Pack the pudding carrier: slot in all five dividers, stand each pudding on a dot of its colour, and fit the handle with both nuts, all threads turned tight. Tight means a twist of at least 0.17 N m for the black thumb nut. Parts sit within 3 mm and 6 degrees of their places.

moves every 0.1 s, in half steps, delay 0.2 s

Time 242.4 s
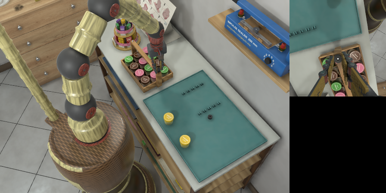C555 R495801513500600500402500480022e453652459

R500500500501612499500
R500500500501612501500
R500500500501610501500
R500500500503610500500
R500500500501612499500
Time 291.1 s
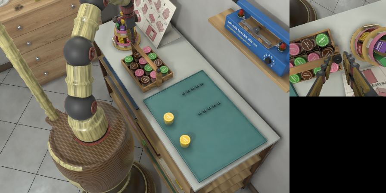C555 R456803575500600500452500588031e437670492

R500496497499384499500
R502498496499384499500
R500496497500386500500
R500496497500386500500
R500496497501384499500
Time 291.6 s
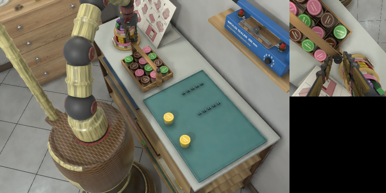C555 R456803574500600500401500512031e436670492

R500496497501384499500
R500496497500384500500
R500496497500384500500
R500496497500386500500
R502496496500386500500
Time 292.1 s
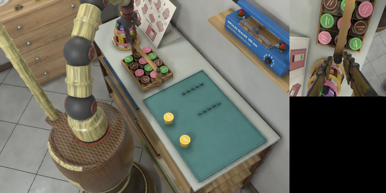C555 R456803575500600500440500420031e437670492

R502496496501384499500
R500496497501384499500
R500496497500384500500
R500496497499384499500
R500498497500392500500
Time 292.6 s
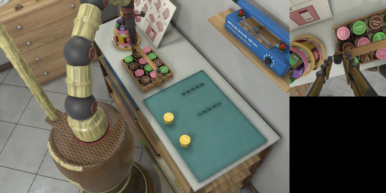C555 R456803574500600500539500408031e437670492

R500496497500432500500
R502496496500474500500
hold
R499496496501500499469
hold
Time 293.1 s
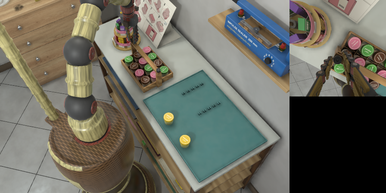C555 R456803575500600499590500457031e437670492

R500496497
hold
hold
hold
hold
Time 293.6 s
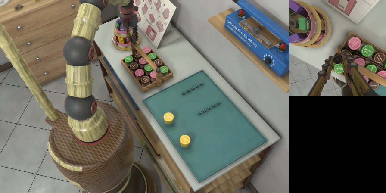C555 R456803575500600500590500457024e436670492

hold
hold
hold
R502496496501548501500
R502496496501594501500
R502496496501614501500
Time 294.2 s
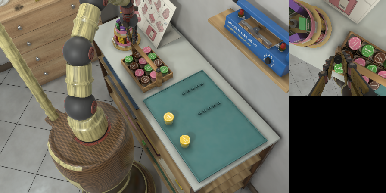C555 R456803575500600500589500454022e436670492

R502496496499616501500
R502496496499618501500
R502496496501616501500
R502496496500616500500
R502496496500616500500
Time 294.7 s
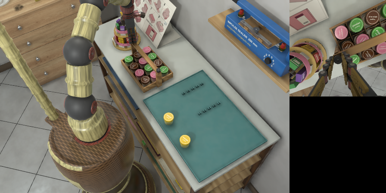C555 R456803575500600500507500400022e437670492

R502496496500616500500
R502496496501616501500
R502496496501616501500
R502496496500614500500
R500496497500614500500
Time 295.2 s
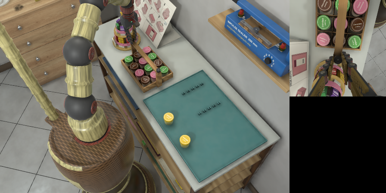C555 R456803575500600500417500444022e437670492

R500496497501616501500
R500496497501616501500
R500496497501616501500
R500496497501616501500
R501496499501616501500
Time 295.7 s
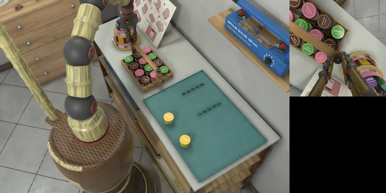C555 R456803574501600500415501552022e436670492

R501496499501616501500
R501496499501616501500
R501496499501616501500
R501496499503616500500
R501496499501616499500
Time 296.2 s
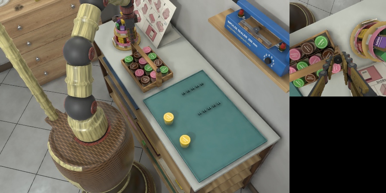C555 R456803574500600499503501600022e437670492

R503496497500614500500
R503496497501614501500
R503496497501616499500
R503496497501616499500
R503496497500608500510
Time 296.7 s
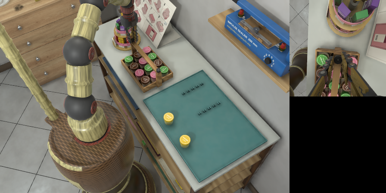C555 R456803574500600500588501548022e437670492

R503496497500570500509
hold
R503496497501504499500
hold
hold
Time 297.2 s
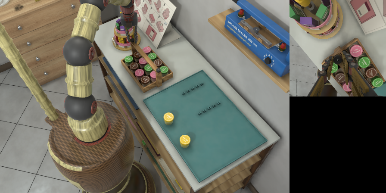C555 R456803575500600499600500498028e437670492

hold
hold
hold
R502496496500454500500
R502496496500408500500
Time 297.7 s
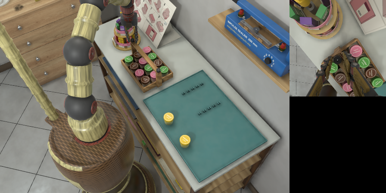C555 R456803575500600500600500498031e437670492

R500496497500386500500
R500496497500384500500
R500496497500384500500
R500496497500384500500
R500496497500384500500
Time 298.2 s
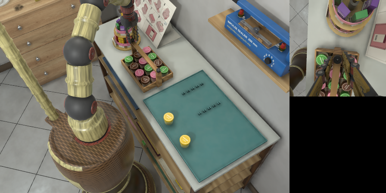C555 R456803575500600500568500574031e437670492

R500496497501386499500
R502496496501386499500
R500496494500384500500
R500496497499384499500
R500496497500384500500
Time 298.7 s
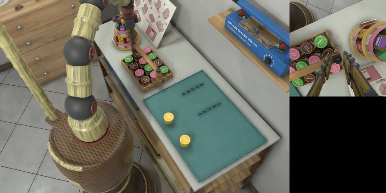C555 R456803574500600500471500596031e437670492

R500496497500384500500
R502496496500386500500
R500496497501386499500
R500496497501384499500
R500496497500384500500
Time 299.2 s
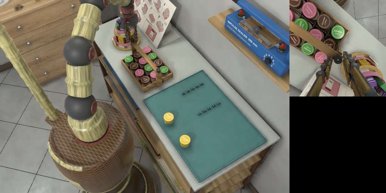C555 R456803574500600500401500513031e437670492

R500494497499384499500
R500496497500384497500
R500496497501384499500
R500496497500386500500
R500496497500386500500
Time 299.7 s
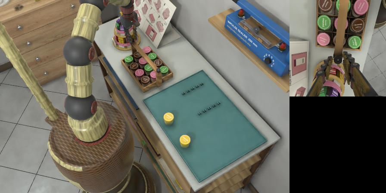C555 R456803574500600500432500427031e436670492

R500496497500384500500
R502496496500384500500
R502496496500384500500
R500496497501384499500
R500496497501386499500
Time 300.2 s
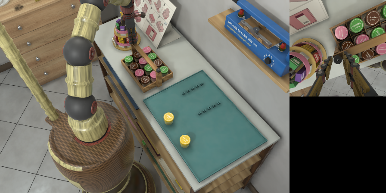C555 R456803574499600500529500404031e437670492

R500496497500394500500
R500496497500430500500
hold
hold
R500496494500500500468
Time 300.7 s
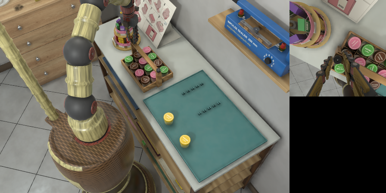C555 R456803575500600500590500457031e437670492

hold
R500496497
hold
hold
hold
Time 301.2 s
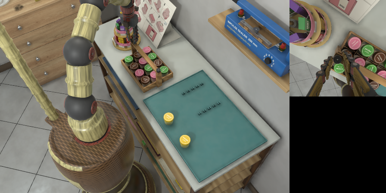C555 R456803574500600500590500457031e437670492

hold
hold
hold
hold
R502496496500548500500
R502496496500594500500
